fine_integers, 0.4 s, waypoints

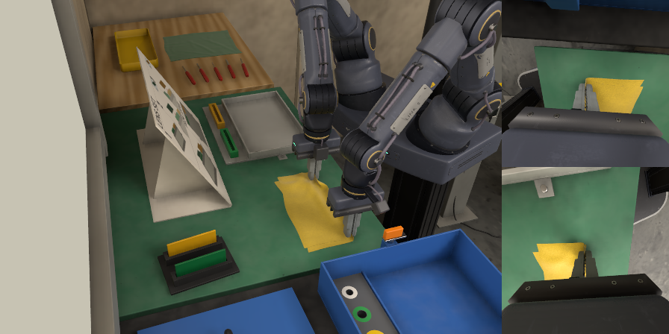R 412 27 16, 0 0 -100, -93 37 0, 2. L 483 230 15, 0 0 -100, 93 -36 0, 2. Base. Camera 1109 719 783, -46 -65 -61, -81 59 -1
41167,2729,1578,17640,-25962,-7,213,48348,22952,1470,25922,17721,6,188,0,0,0

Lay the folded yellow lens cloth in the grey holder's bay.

42420,-1821,13566,17656,-25972,9,0,49625,18440,13529,25919,17718,8,0,2,0,0
